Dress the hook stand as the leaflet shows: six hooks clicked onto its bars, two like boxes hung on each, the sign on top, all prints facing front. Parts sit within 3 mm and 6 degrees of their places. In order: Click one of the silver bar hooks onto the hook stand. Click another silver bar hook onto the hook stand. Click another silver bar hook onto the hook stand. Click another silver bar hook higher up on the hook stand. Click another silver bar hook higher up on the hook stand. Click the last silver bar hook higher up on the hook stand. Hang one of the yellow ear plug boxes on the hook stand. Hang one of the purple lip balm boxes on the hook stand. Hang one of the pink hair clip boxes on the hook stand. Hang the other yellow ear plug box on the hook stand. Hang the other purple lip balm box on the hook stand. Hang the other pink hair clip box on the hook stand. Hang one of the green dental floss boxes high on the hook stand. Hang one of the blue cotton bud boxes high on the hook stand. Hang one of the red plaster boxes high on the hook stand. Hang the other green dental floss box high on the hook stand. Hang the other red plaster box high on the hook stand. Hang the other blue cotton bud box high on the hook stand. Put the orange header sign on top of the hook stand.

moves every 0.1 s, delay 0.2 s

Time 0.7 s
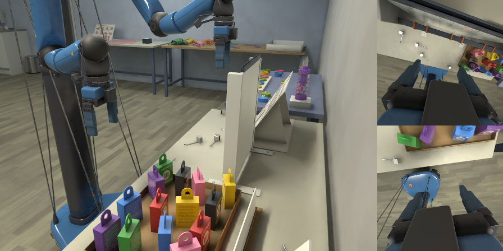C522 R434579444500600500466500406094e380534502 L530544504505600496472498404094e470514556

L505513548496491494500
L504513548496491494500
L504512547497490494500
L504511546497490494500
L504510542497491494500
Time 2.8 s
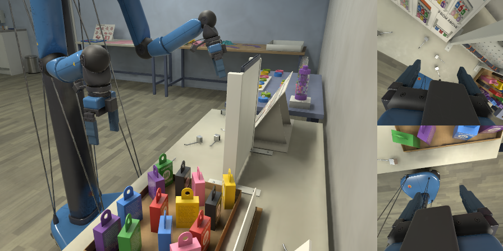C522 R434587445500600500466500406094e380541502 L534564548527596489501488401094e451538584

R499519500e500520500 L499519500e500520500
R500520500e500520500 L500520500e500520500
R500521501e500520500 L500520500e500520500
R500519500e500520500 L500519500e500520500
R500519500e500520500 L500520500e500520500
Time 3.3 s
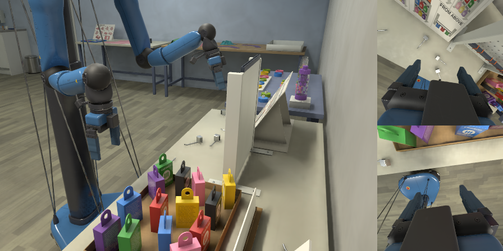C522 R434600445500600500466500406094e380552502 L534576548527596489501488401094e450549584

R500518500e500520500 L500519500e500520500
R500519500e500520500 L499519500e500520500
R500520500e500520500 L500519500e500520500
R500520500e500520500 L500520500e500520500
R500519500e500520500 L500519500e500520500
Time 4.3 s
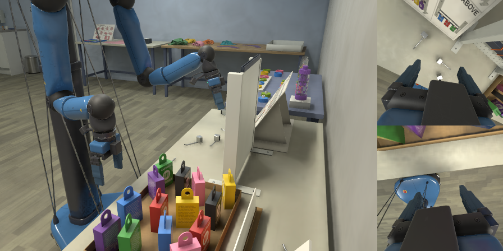C522 R434621445500600500466500406094e380574502 L534598548527596489501488401094e450571584

R500512500e501519499 L500512500e502518500
R500506500e500511500 L500506500e501511500
hold
hold
hold
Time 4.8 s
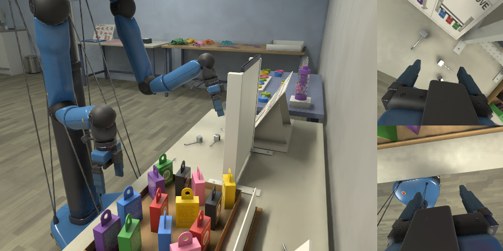C522 R434628445500600500466500406094e380584502 L534604548527596489501488401094e451580583

hold
hold
L502501508500495501460
L504502518501488502460
L507504529502480502460
L510505537502474502500
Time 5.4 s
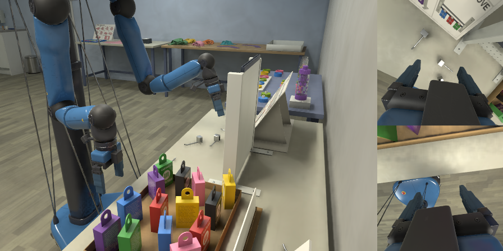C522 R434628445500600500466500406094e380584502 L535605549527596490504488401094e451580584

L511505541503471502466
L511505542504470502500
L510505543504470501500
L509505543504471500500
L509504543505471500500
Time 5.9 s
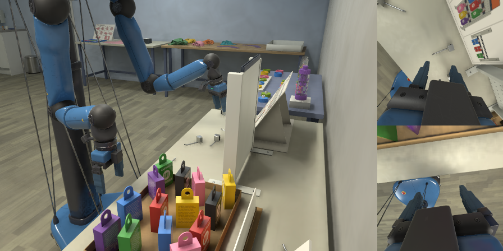C522 R434628445500600500466500406094e380584502 L541607571523597509555494417046e455579586

L508504544506471500500
L508504544507471499500
L508503545508471499500
L507503546509472499500
L507504547510472499500
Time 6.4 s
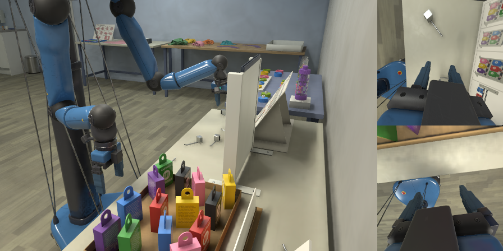C522 R434628445500600500466500406094e380584502 L546610596513595529591500459046e463576589

L506504548511472499500
L506504548512474499500
L505507543512479499500
L504509535510483500500
L502509523506489500500
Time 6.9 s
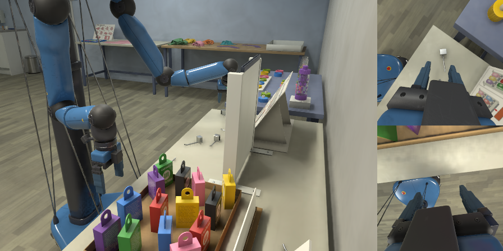C522 R434628445500600500466500406094e380584502 L549613622494587550599501510046e475570594

L501508512503495500500
R499500500
L500501500
hold
hold
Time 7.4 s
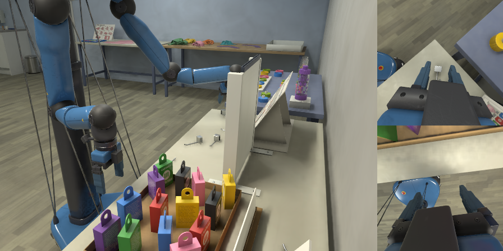C522 R434628445500600500466500406094e380584502 L550616631486582555597500525046e479568596

hold
L500510499500498500500
L500520499501496500500
L500525499501497500500
L500526499500498500500
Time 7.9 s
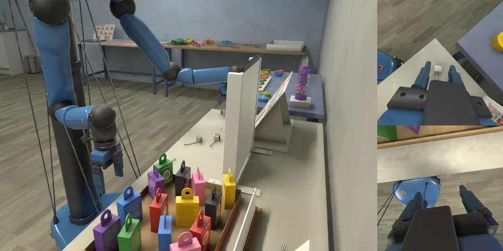C522 R434628445500600500466500406094e380584502 L550620631485582555596500527046e479567596

L499521499
L499512500
L500506500
hold
hold
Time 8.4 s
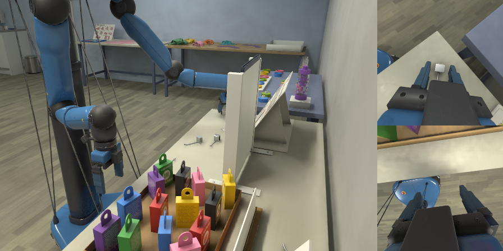C522 R434628445500600500466500406094e380584502 L550630630483582555596500529046e482565596

L500500500500500500464
hold
hold
hold
hold
hold
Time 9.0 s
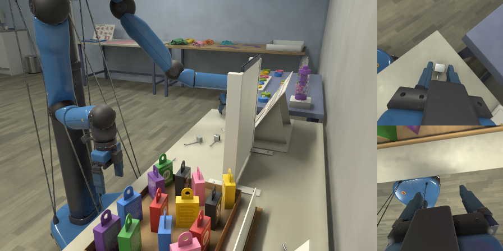C522 R434628445500600500466500406094e380584502 L550631630483582555596500529030e482565596

hold
hold
L500491499
L500482495499502500500
L500477482497508500500
L499476468496515500500
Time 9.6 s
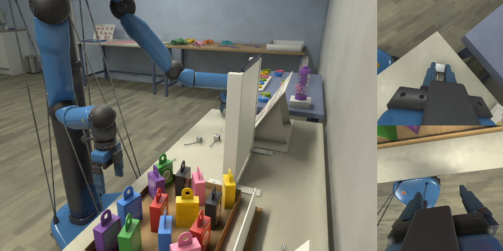C522 R434628445500600500466500406094e380584502 L550627629484582555596500528023e481566595

L499477458495521501500
L499480453494524501500
L499482451494526501500
L499483451495527501500
L499484451496528501500
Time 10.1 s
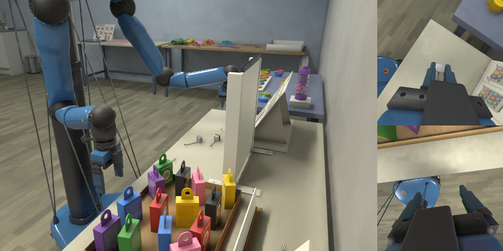C522 R434628445500600500466500406094e380584502 L550615607504587548599502488023e468574589

L499485451496528501500
L498484451496528501500
L498484451497529501500
L498484452498529500500
L497484452499528499500
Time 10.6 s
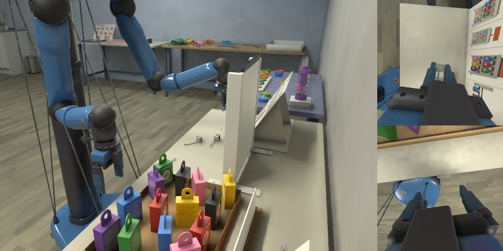C522 R434628445500600500466500406094e380584502 L549607582524590536582501443023e462576584

L496484452499528499500
L496484452499529498500
L496483451499529497500
L495483451500528497500
L495482451500528496500
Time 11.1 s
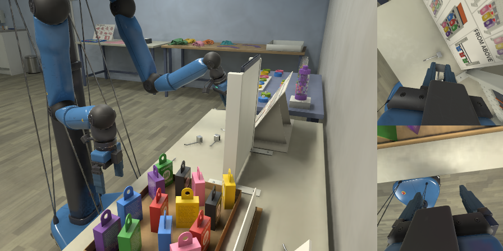C522 R434628445500600500466500406094e380584502 L547598555541590516540498408023e457577579

L495482450500529495500
L495482449500528495500
L495482449500527494500
L497485452500524494500
L501490458500520494500
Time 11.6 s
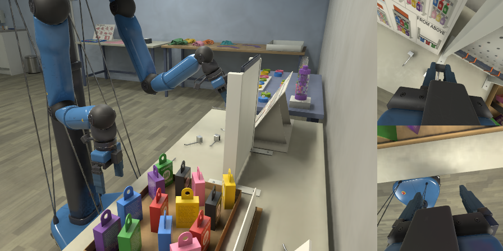C522 R434628445500600500466500406094e380584502 L543588528551586492487498401023e456577573

L509497469499514496500
L515504480499507498500
L515505489
L511505495
L506502499500500500500
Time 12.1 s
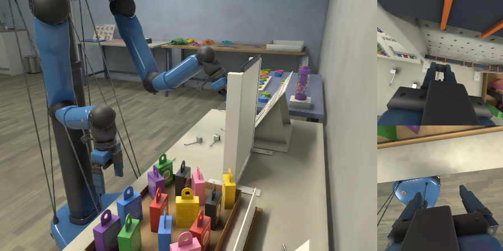C522 R434628445500600500466500406094e380584502 L548587509553582477460500408023e460573567

hold
L499500501
hold
hold
hold
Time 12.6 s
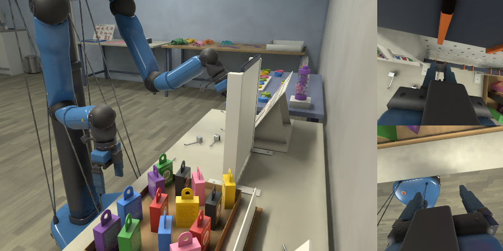C522 R434628445500600500466500406094e380584502 L549587509553582477460500408023e461573567

L501500499
L503500498
L504500498
L505500498
L505501498
L505501498
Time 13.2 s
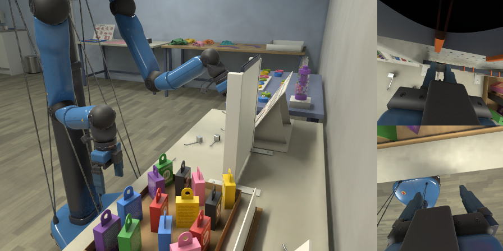C522 R434628445500600500466500406094e380584502 L551588508553582477460500408023e462572566

L503501498
L501502499
L499502499
L499501499
L499501499
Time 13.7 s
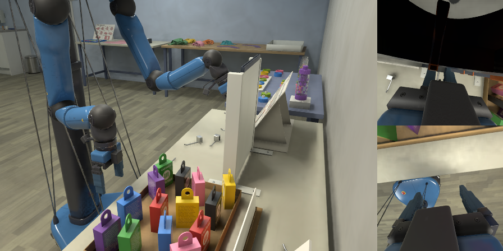C522 R434628445500600500466500406094e380584502 L552589507553582477460500408023e463571565

L500502500
L500503500
L500504500
L501507500
L501509500
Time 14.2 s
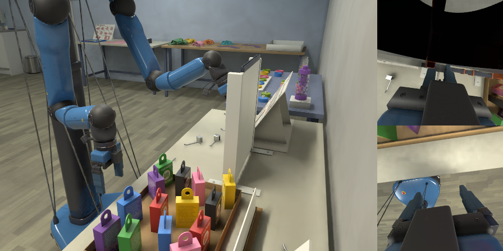C522 R434628445500600500466500406094e380584502 L552589507553582477460500408023e463572566

L501500500500500501500
hold
hold
hold
hold
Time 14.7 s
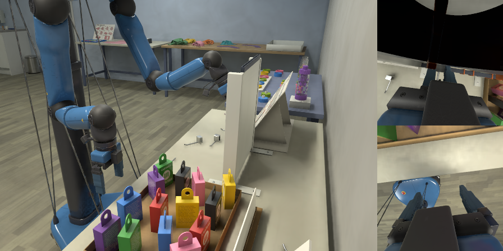C522 R434628445500600500466500406094e380584502 L553590507553582477460500408023e463572566

hold
L499500500
L500501500
L500502500
L500503500
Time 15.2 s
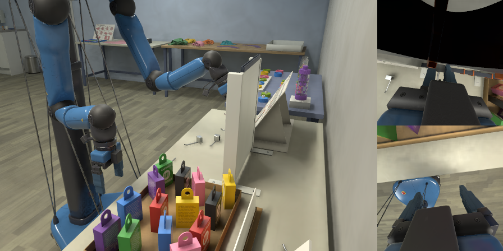C522 R434628445500600500466500406094e380584502 L552589507553581477460500408023e463572566

L500505500
L500507500
L500509500
hold
hold
hold
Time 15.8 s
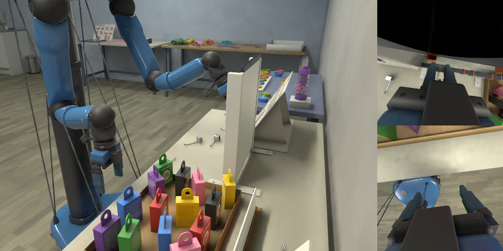C522 R434628445500600500466500406094e380583502 L552589507555580476460500408023e462572566

L501507500
L501506500
L501505501
L500505502
L501504502
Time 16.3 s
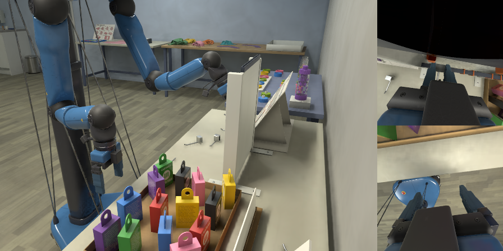C522 R434628445500600500466500406094e380584502 L552589507554581477460500408023e462572566

L501504500
L501504499
L500502498
hold
L499499501
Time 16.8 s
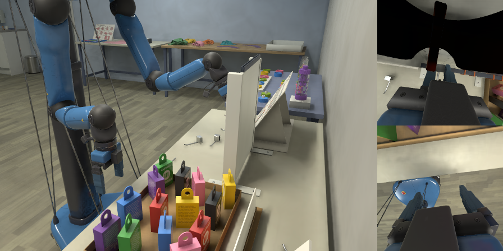C522 R434628445500600500466500406094e380584502 L553591507553582477460500408023e463572566

hold
L499500501
hold
hold
L499504501
L499508501500500500510
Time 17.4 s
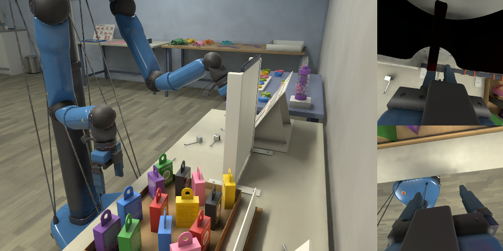C522 R434628445500600500466500406094e380584502 L553590507553581477460500408023e462572566

L499506501501500501508
hold
L500500500500499500500
L500499500
L500497500500500500500
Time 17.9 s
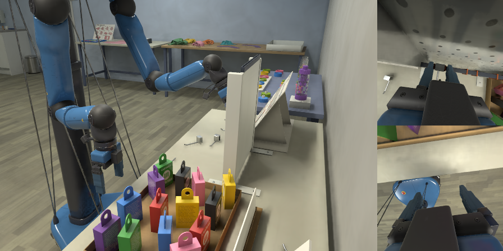C522 R434628445500600500466500406094e380584502 L552593507553582477460500408031e462572566

L502494500500500500484
L505494499
L507497497
L505499498
hold
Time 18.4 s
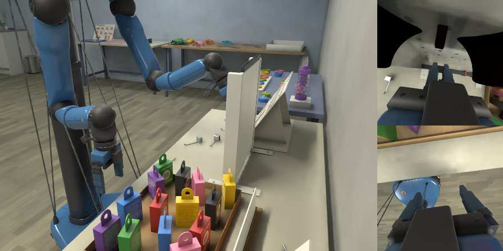C522 R434628445500600500466500406094e380584502 L554591506553582477461500408015e464571565

hold
L500500500500500500485
L500500500
hold
hold
hold
